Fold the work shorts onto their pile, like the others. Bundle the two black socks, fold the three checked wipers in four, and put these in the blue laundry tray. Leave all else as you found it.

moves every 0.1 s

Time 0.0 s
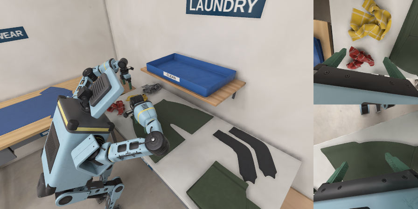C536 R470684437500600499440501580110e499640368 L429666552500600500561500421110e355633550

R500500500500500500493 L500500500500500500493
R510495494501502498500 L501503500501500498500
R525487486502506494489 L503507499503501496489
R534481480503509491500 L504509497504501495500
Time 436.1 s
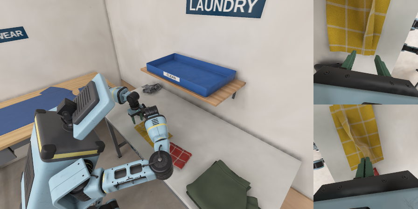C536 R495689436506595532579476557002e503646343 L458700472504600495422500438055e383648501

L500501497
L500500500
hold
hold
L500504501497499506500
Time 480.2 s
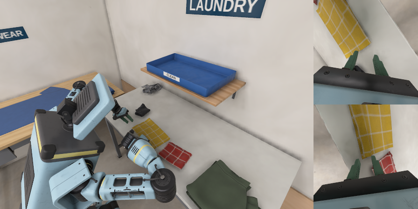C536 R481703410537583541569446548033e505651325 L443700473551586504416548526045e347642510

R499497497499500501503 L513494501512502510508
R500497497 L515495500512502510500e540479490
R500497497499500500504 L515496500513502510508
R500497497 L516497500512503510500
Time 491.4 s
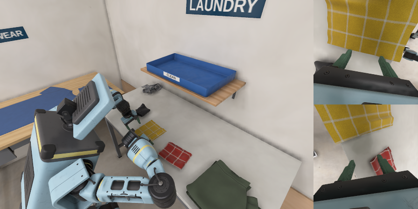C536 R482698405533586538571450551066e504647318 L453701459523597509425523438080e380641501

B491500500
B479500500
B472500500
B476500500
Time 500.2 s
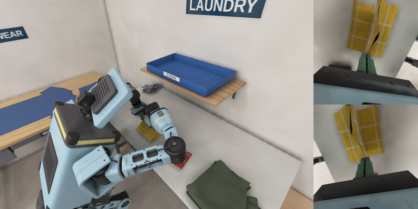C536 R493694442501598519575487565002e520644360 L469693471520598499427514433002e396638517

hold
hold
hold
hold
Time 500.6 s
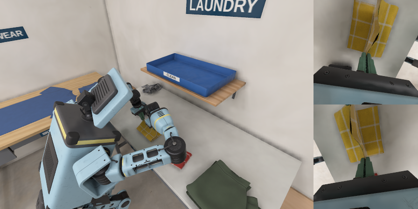C536 R493694442501598519575487565002e520644360 L469693471520598499427514433002e396638517

R502501502496499504500 L502501502496501504500
R504502503492498509500 L504502504492502509500
R505504505491498510500 L505504505490502511500
R506505505491498510500 L505505505490502510500
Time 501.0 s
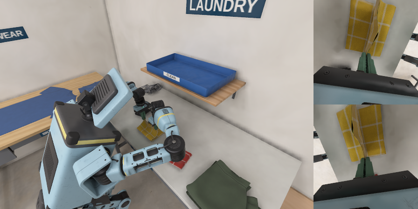C536 R494695444488599508574503567002e519645364 L470694473507599487425496434002e398641516

R506505505491498510500 L505505505491502510500
R506506505491498510500 L506506506491502510500
R507507506491498509500 L507507507491502510500
R507507507491498509500 L507507507491502510500
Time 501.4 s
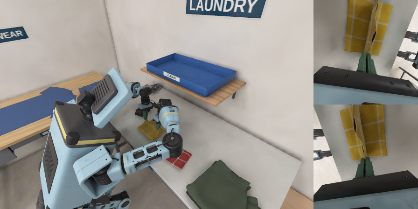C536 R497698446473596494570524567002e517649372 L473696475491596473425476438002e404646514

R508508507491499509500 L508508507492501509500
R509510508491499509500 L509510509492501509500
R509512508491498510500 L510512509492502510500e521510485
R509512509491498509500 L510512509492502510500
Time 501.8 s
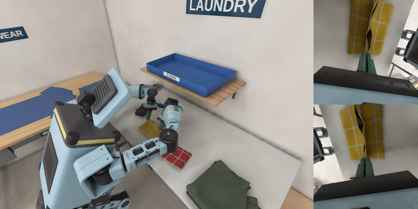C536 R501703449459589481563543564002e513653382 L477701479476589462429457445002e412651509

R509513508492498508500 L509512509492502508500
R509513508493498507500 L509513508493502507500
R509514508494498506500 L508514507494501507500
R508514507495499505500 L508514506496501506500
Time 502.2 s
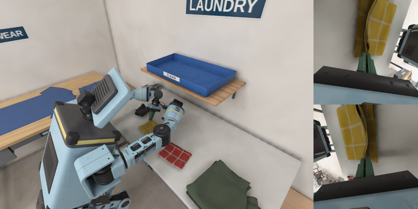C536 R505708453450581471556556561002e504658396 L481707482465581453434443451002e422657499

R504509503497500503500 L504509504498501503500
L501503501
hold
hold
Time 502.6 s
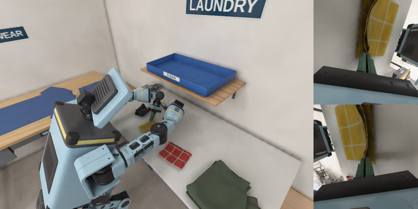C536 R506710453448580470555558560002e500659401 L481708483463580453434442452002e426659495

R502501501 L501502501
R502502502500500500510 L502503502500499500510
R502502502500500499506 L501502502500499499506
R502500501500500499506 L501500501500500499505
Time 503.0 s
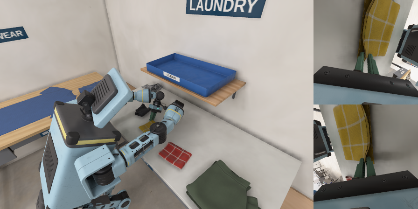C536 R507710453449580470556558560007e499660402 L482709483464580453434442452007e426659495

R501497501501500499500 L501497501500500499500
R501496501 L501496500501500499500
hold
L500499500
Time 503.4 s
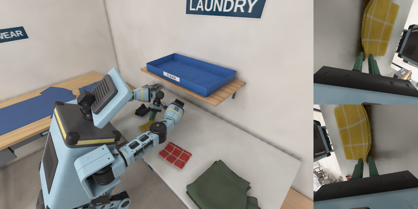C536 R507709454450581470556557560016e499659402 L482708484465581453433443451016e426659495

hold
hold
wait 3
R505498505504501495500 L506499505504499496500
R510496509508501491503 L512497510508498492503
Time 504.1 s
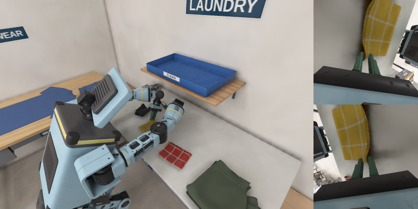C536 R508709455452583472558554561016e500658401 L483708484467583455432446450016e425658496

R512493509510502490500 L512494511509498490500
R510493508510502490500 L510493509509498489500
R509491507510502490500 L508492508510498489500e484484516
R508490506510502490504 L507491507510498490503
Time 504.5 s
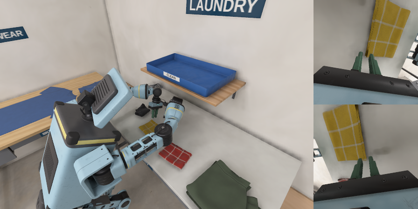C536 R513706459467594488567532566023e507654393 L488704489484594469426468440022e421652501

R507489504509502490500 L505489506509498490500
R506489503509502490500 L503488505509498490503
R504488501510502490500 L502488505509498490500
R503487499510503490505e512485477 L500488504509498490500
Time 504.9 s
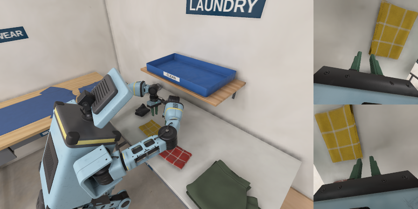C536 R515701459483598502573511567028e512649384 L490699491500598482425488435025e414647507

R503486498509503490500 L499487503509498490500
R501486497509502491500 L497486503509498490505
R500487495509502491500 L495487503509498490500
R500486495509502491500 L495485503509498490500
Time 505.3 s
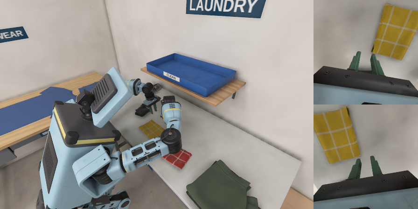C536 R516694458498599516575491565028e516643374 L488693492516599496427509433030e405641512

R499491496506501494500 L496491501506499494500
R500497498502500498503
hold
hold
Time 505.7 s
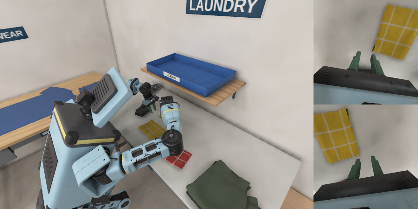C536 R516693457502598520575486564031e517642370 L488692493520598499427514433030e403639514

hold
R499500500
hold
hold
R496497492501501498500 L491498505500494498500
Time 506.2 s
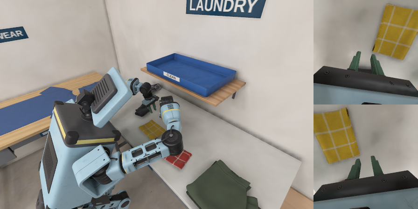C536 R516693457502598520575486564031e517642370 L488691493520598499427514433030e403639514

R492494484502501496500 L482497511500488497500
R490492481503501495500 L478496513500486496500
R490492481503502495503 L479496512500486496503
R491493481503502496500 L480497513501485496500
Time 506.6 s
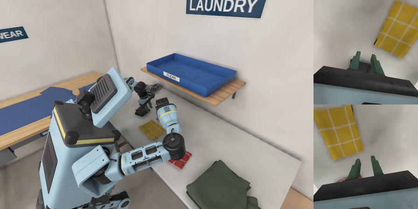C536 R512690450509597524575478562031e519639361 L479690498525597504443518420033e392639519

R490493481503501496504 L480497513501485497500
R490492481503501495500 L479496512500486497500e474495507
R490493481503502495500 L479496512500486496500
R490493481502502496500 L479497512500486496500
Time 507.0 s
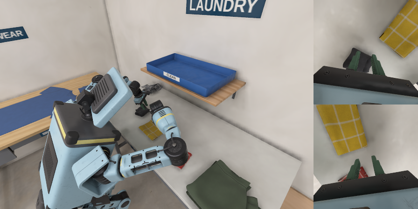C536 R507686442517594528575469559035e520637353 L470688503530595510463521409033e381637522

R491493481502501496500 L479497513500486496500
R491493481503501496500 L479496513500486496500
R490492481503502495504 L479496513501485497503
R490492482503502495500e498491487 L479496512501485497500
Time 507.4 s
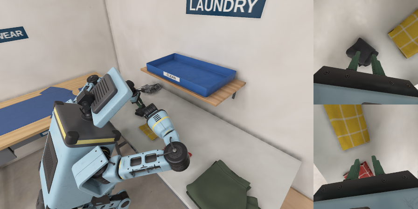C536 R503683433524592532574461556039e520635346 L461687509532593518486523404035e371638525

R490493482502501496500 L479497512500486496500
R491493481502501496500 L478497513500486496500e475499501
R491493482502502496500 L480496512500487497500
R494495489502501497500 L488498507501492498500
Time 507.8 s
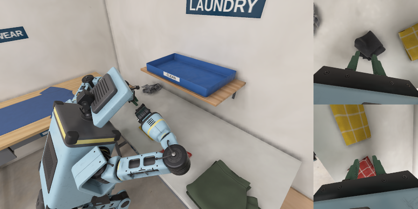C536 R498679426531589535572454552039e519632340 L452685515534591525508524403036e361638525

R498499497 L496500503
hold
hold
L500500499
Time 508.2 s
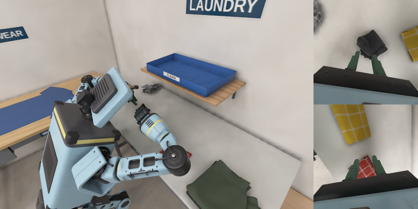C536 R498679425532588535572453552039e519632339 L451685516533591526510524404036e360638525

B500502500
B501506500
B501510500
B502513500
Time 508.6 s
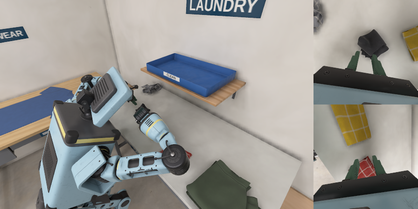C536 R497679427532588535572453552039e518632341 L450685517533591526510524404036e358638527

B503517501
B504521501
B504524501
B505527500
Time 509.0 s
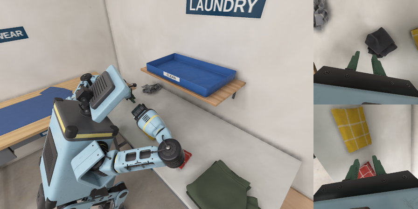C536 R492679435532588535571453552039e514632349 L445685525533591526510524404036e354638535

B505530500
B506532501
B506534501
B506536501
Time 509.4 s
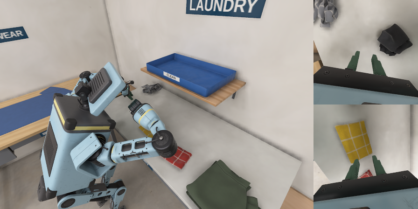C536 R485679448532588535571453552039e507632362 L438685538533591526510524404036e347638547

B506537501
B507537501
B507538501
B507538501
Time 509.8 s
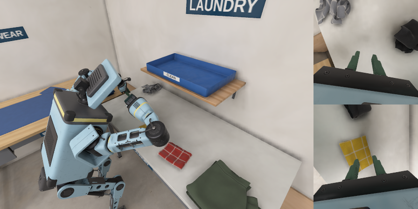C536 R477679463531588535571453553039e499632377 L430685553533591526510524404036e338638562

B506538501
B506536501
B506535501
B506533501
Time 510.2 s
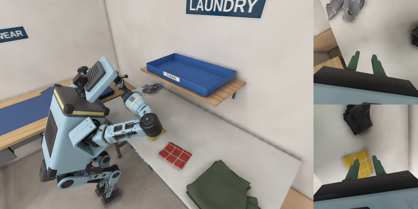C536 R470679476531588536571453553039e491632392 L422685566533591527511524404036e330638576

B506532501
B505529501
B505526500
B504523500
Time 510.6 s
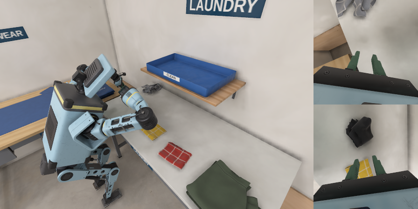C536 R462679489531588536571453553039e485632404 L414685579533591527511524404036e323638588

B503520501
B503516501
R500500499 B502513500
B501509500
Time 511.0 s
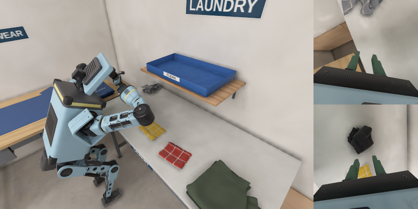C536 R458679496531588536571453553039e481632411 L411685586533591527511524404036e319638594

B501505500
hold
hold
hold
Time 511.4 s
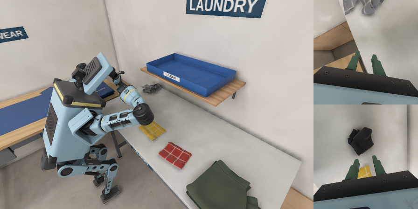C536 R458679497531588536571453553039e481632412 L410685587533591527511524404036e319638595

hold
hold
hold
hold
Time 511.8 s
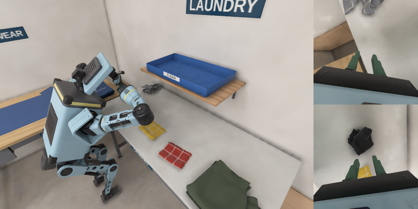C536 R458679497531588536571453553039e481632412 L410685587533591527511524404036e319638595

L513503514497494499500
L525506529494487498500
L530509535493485499500
L530508534494485498500e528503499
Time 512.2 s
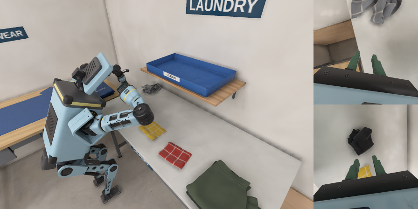C536 R458679497531588536571453553039e481632412 L421688599530592524528516405036e326640596

L530509533494485498500e530501497
L530510534494485498500
L530510534494486498500
L530510533495487499500
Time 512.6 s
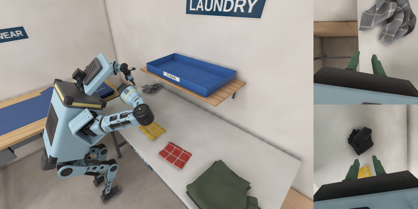C536 R458679497531588536571453553039e481633412 L434692613527594522548506413036e340642594

L528512531496488499500
L527513530496489500500
L523512525497490500500e540508485
L519510519498492500500e535506484
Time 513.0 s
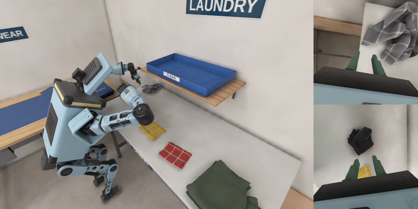C536 R458679497531588536571453553039e481632412 L445697624523595520562501421036e358646588

L516508517499494499500e531507484
L514509516499494500500
L510505510499496500500
L504502503
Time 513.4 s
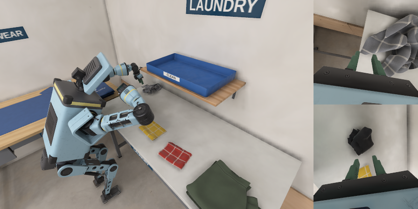C536 R458679497531588536571453553039e481632412 L450700629522596519567500426036e371649579

hold
hold
L498501503497500494505
L497503506493501488510
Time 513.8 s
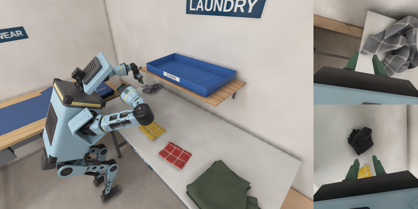C536 R458679497531588536571453553039e481632412 L449700630527595516566494425046e369649581

L495505508491501486500
L497506506491501485506
L498508504492501485500
L499509503492501486505
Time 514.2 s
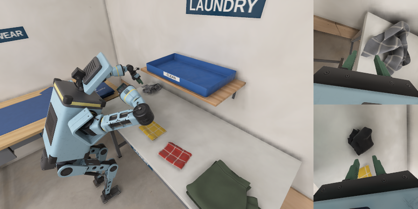C536 R458679497531588536571453553039e481632412 L448703632545589505562473426052e359655588

L500511502491501486500
L501513501492500486500
L501518502495500491500
L502521502
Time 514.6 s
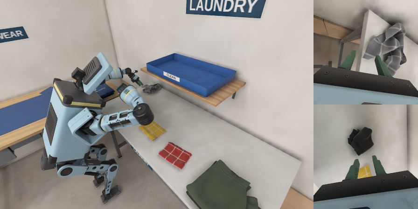C536 R458679497531588536571453553039e481632412 L448710633560580494555454430057e354663589

L502515500499500499500
hold
hold
hold
hold
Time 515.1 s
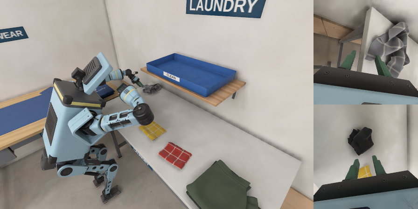C536 R458679497531588536571453553039e481632412 L448713633561579494554453431057e355665589

L501501500
L502502500
L502502499
L501502500
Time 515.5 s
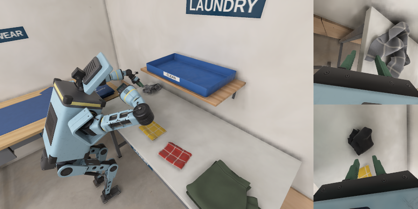C536 R458679497531588536571453553039e481632412 L449713633561579494554453430057e356665588

L501502500
L502502500
L502502500
L501503500
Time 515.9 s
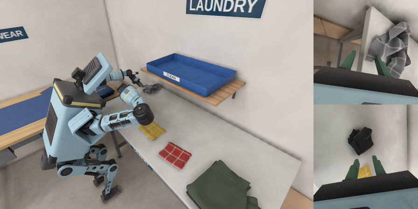C536 R458679497531588536571453553039e481632412 L450714633561579494554453430057e357666587

L501502500
hold
hold
hold
L501501500
